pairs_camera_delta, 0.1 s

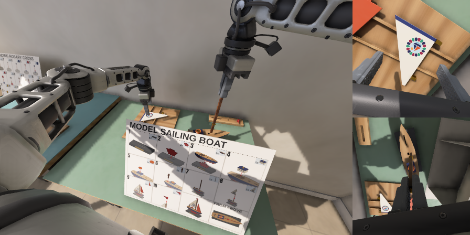R 154 -82 387, 0 73 69, 7 69 -72, 6. L -161 -61 691, 0 73 69, -3 -69 73, 93. Base. Head 19 44. Camera 1345, 0 -72 -69

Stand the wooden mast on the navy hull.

R: position x=+0 y=+4 z=+4 grip=-5 | L: position x=+0 y=+0 z=+0 | base forward=+0 left=+0 turn_left=+0.0 | head pan=-0.1 tilt=+0.0
